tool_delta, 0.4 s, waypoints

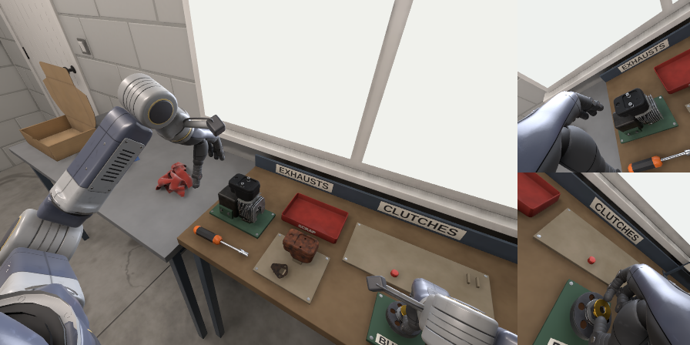R 322 557 225, 4 100 1, 60 -3 80, 14, tips 18 27 106, 18 65 108, 6 45 64, -10 42 58, -22 41 53. L -122 349 471, 0 100 0, -34 0 -94, 96, tips 15 12 123, 21 -106 124, 4 -106 125, -13 -107 122, -28 -104 102. Base. Camera 1475, 0 61 79, 100 0 0

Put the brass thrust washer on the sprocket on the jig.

R499501508497497500486t500502498i501495498m500500500r500499501l500500500 L500500500
